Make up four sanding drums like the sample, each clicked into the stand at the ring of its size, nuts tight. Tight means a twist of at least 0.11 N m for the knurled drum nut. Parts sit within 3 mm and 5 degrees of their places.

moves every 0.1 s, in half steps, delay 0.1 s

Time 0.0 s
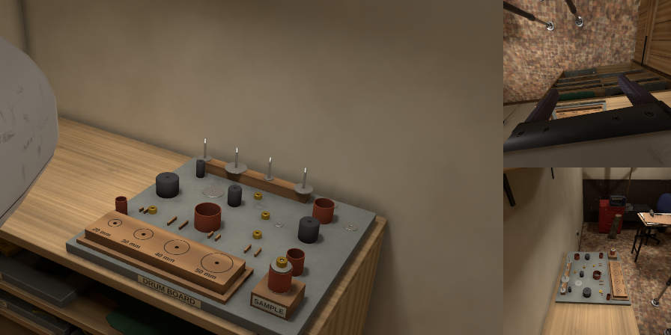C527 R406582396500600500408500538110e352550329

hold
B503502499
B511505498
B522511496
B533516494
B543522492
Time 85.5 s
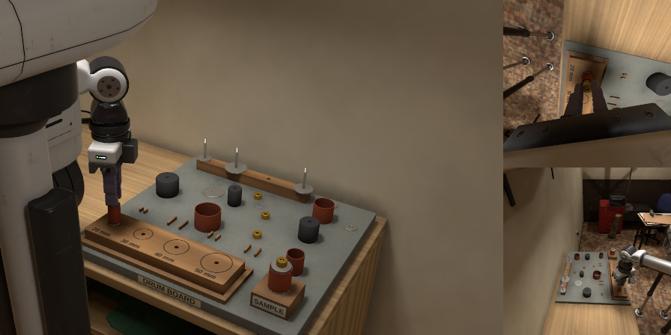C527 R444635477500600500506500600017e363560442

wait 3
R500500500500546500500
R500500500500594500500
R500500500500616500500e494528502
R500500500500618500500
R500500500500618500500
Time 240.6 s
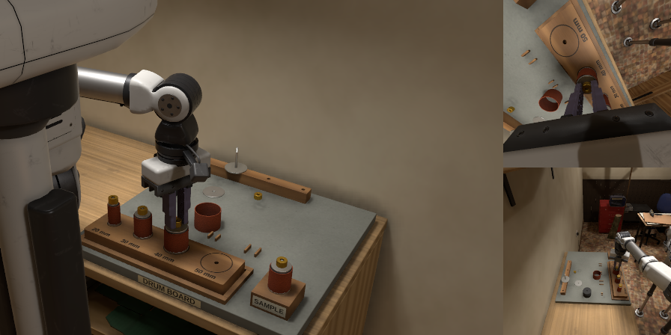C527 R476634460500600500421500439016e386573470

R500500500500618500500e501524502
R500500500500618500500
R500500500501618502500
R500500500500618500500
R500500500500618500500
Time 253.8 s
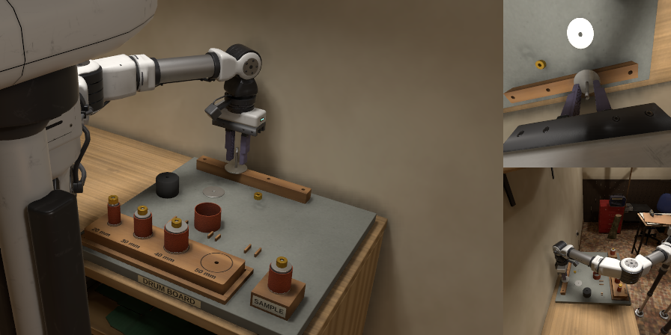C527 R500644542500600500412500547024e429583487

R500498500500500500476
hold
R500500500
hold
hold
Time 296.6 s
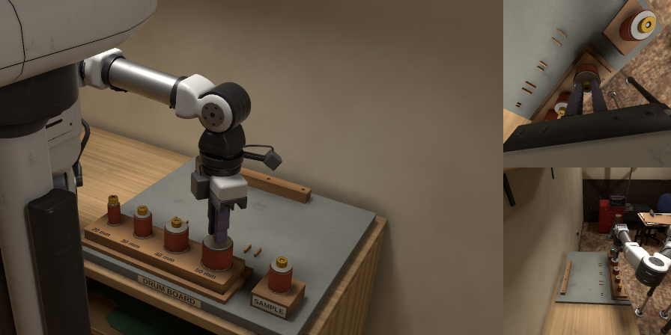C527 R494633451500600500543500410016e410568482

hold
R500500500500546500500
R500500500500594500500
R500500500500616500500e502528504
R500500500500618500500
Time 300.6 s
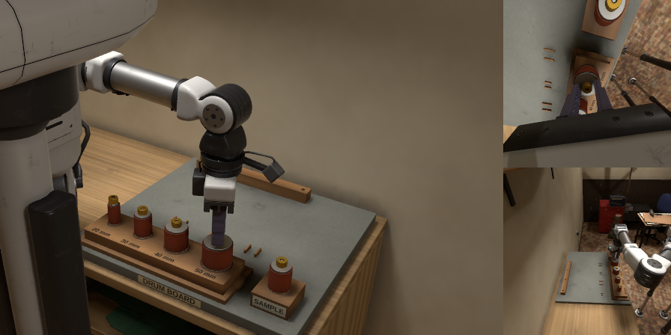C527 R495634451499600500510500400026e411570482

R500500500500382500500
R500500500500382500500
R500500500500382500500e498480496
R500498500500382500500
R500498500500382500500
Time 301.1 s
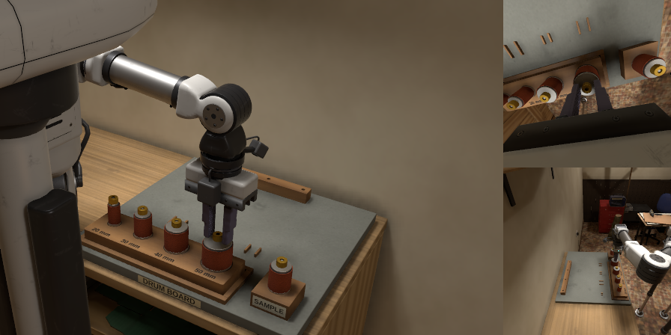C527 R495634451500600500591500458026e411565481

R500500500500382500500e504478494
R500500500500386500500
R500500500500400500500
R500500500500420500500
R500500500500454500500
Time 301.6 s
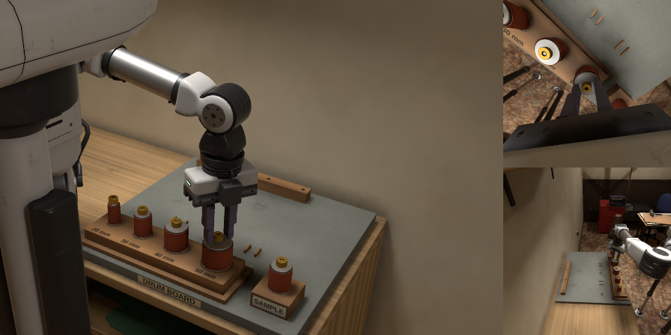C527 R495634451500600500584500554026e411559480

R500500500500482500500
hold
R500500500500500500484
hold
hold
hold
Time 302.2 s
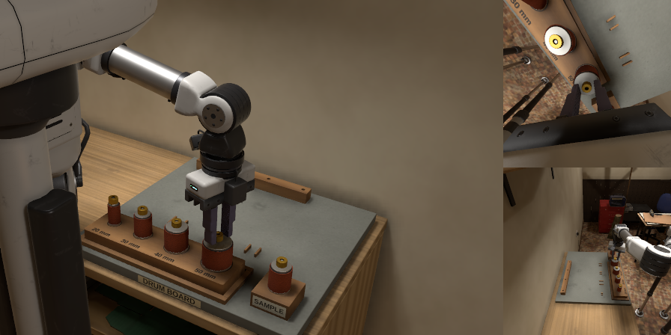C527 R495634451500600500571500570026e411557479

hold
R500500500
hold
hold
R500500500500546500500
R500500500500594500500e499526507
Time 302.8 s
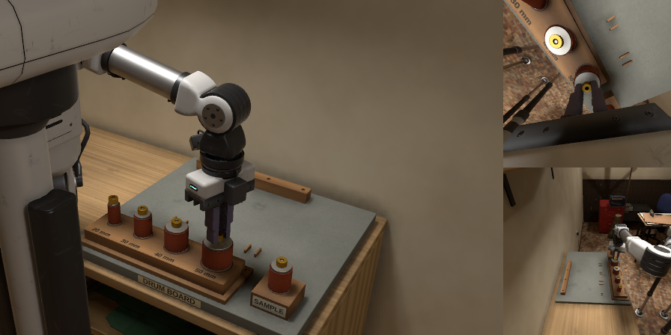C527 R495634451500600500573500569016e411557479

R500500500500616500500
R500500500500618500500
R501500502500618500500
R501500502500618500500
R503500501500618500500e499528507
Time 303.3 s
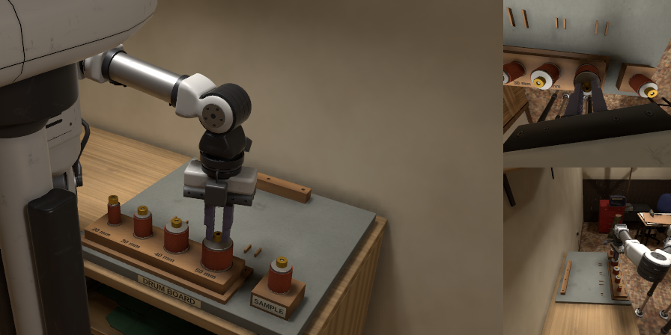C527 R495634451499600500593500464016e411564481

R502500499500618500500
R502500499499618498500
R502500499499618498500
R502500499499618498500
R502500499500618500500
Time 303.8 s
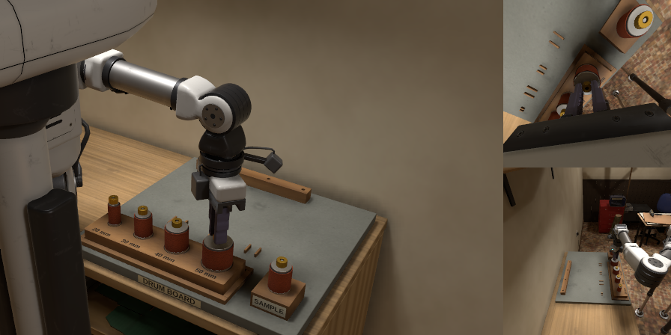C527 R494634451499600500516500401016e411570482

R502500499500618500500
R502500499499618498500e501528502
R502500499499618498500
R502500499500618500500
R501500497500618500500
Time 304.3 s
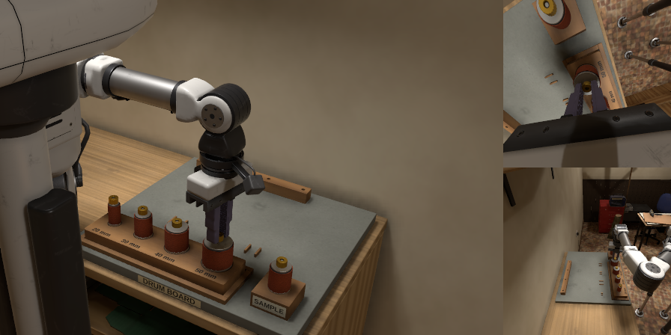C527 R495634451500600500423500436016e411575483

R501500497498618501500
R501500497498618501500
R501500497498618501500
R501500497500618500500
R499500498500620500500e504520500
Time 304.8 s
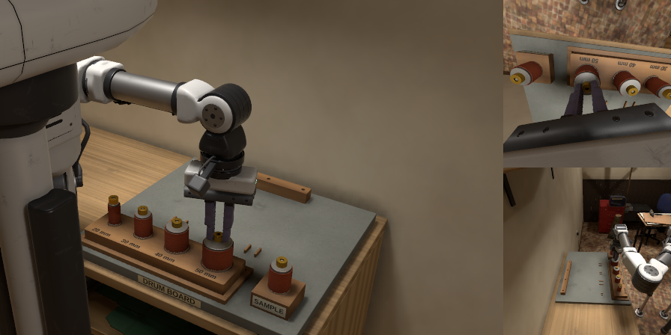C527 R495634451500600500406500535016e411579483

R499500498500620500500
R499500498500618500500
R499500498500618500500
R499500498500614500500
R499500498500594500500
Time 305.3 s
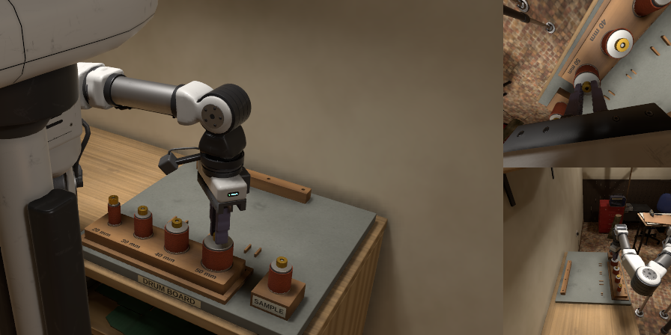C527 R495634451500600500483500598016e411582483

R499500498501570502510
R498500501501542502500
R498500501500512500500
R498500501500460500500e496502500
R500500500500412500500
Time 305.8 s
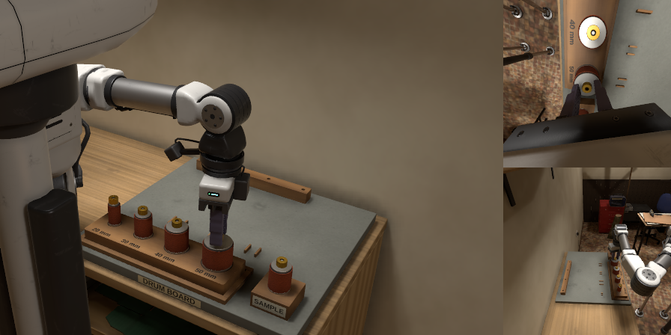C527 R495634451500600500506500600026e411583483

R502500499500388500500
R502500499500382500500
R500500500500382500500
R500500500500382500500e500494500
R500500500500382500500
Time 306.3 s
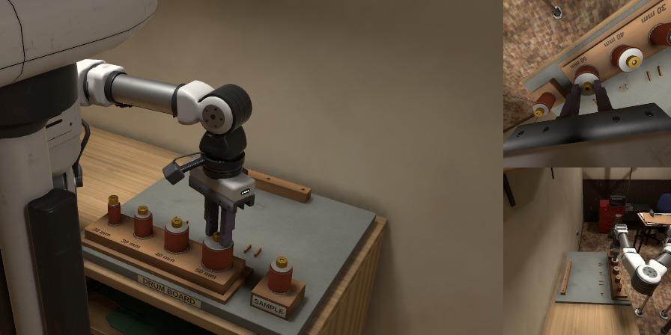C527 R495634451499600500424499565026e411580483

R500500500499382498500
R500498500500382500500
R500498500500382500500
R500500500500382500500
R500500500499382498500
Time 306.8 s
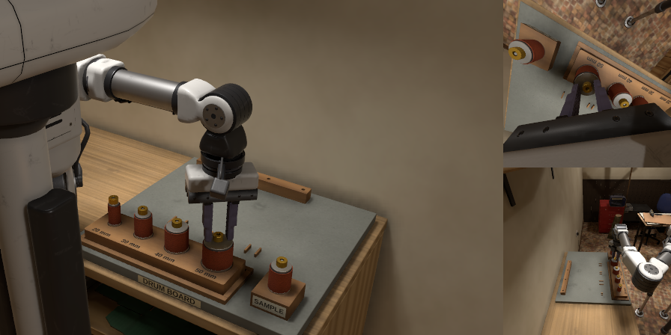C527 R495634451499600500405500467026e411577483

R499500498500382500500e496488500
R500500500500382500500
R500500500500382500500
R500500500500382500500
R500500500500382500500e499486498
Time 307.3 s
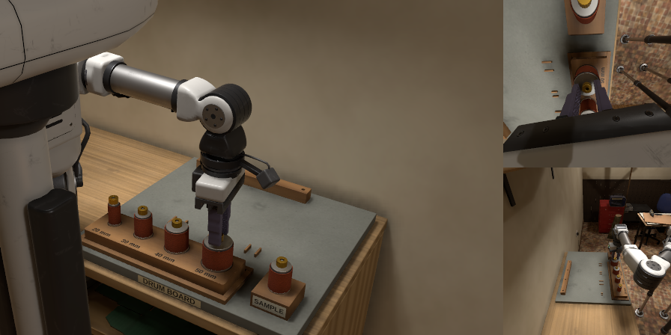C527 R495634451499600500491500400026e411571482

R500500500500382500500
R500500500500382500500
R500500500500382500500
R500500500500382500500
R500500500500382500500e498480496
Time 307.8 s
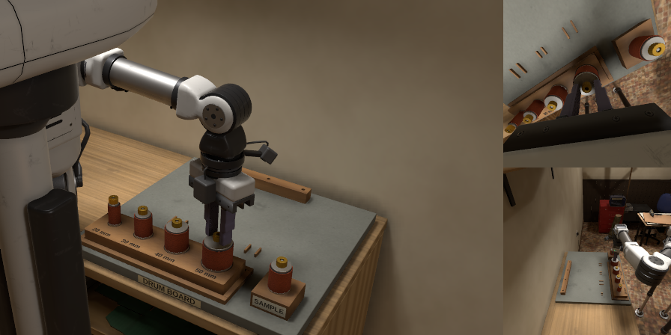C527 R495634450500600500582500443026e411566481

R500498500500384500500
R500498500500384500500
R500500500500382500500e502476495
R500500500500384500500
R500500500500398500500
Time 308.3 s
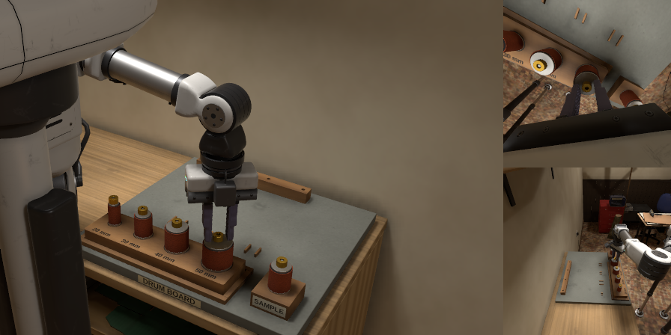C527 R495634451500600500595500532026e411561480

R500500500500420500500
R500500500500454500500
R500500500500482500500
hold
R500500500500500500484
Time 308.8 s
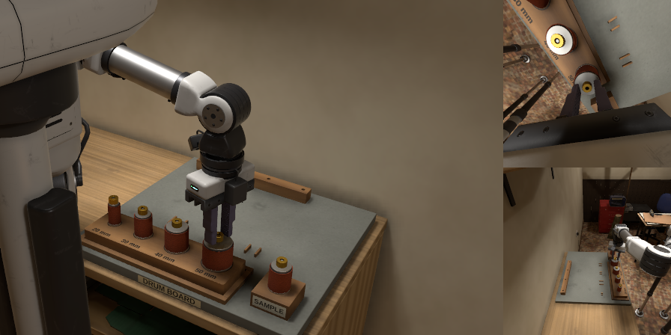C527 R495634451500600500569500572026e411557479

hold
hold
hold
hold
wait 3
R500500500500548500500e502520504
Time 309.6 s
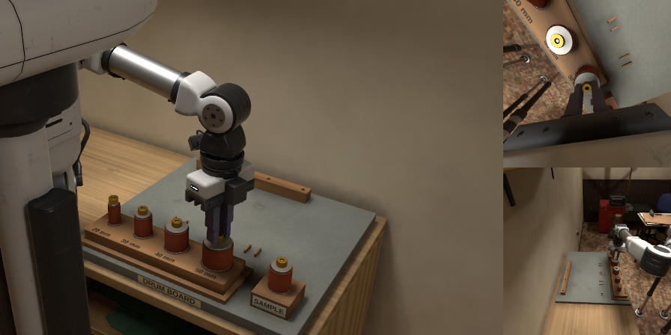C527 R495634451500600500569500572017e411557479

R500500500500594500500
R500500500500616500500
R500500500500616500500
R500500500500618500500
R500500500500618500500
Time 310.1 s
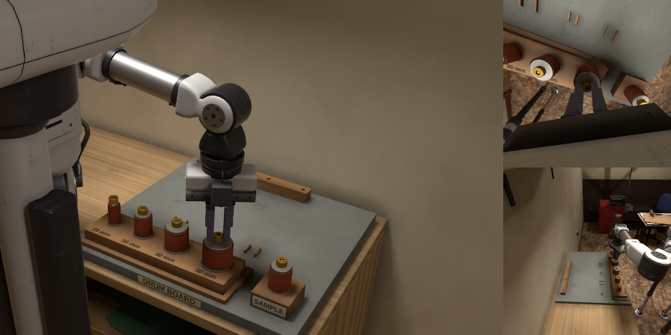C527 R495634451500600500600500498016e411562481

R500500500500618500500
R500500500500618500500e498526505
R500500500500618500500
R500500500500618500500
R502500499500618500500
